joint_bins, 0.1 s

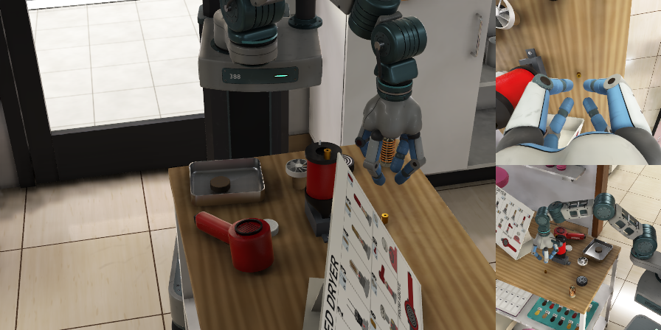R joints -10 -21 43 71 0 66 -17, 635 281 119, 0 0 -100, 66 75 0, 33, tips 0 -26 157, 26 0 157, 0 26 157, -26 0 158. Torso joints 587. Base. Camera 1844 56 901, -84 -2 -53, -1 100 -3

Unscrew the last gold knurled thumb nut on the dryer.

124 134 121 130 128 131 165 52 128 128 128 128 128 128 128 128 128 128 128 128 128 128 128 128
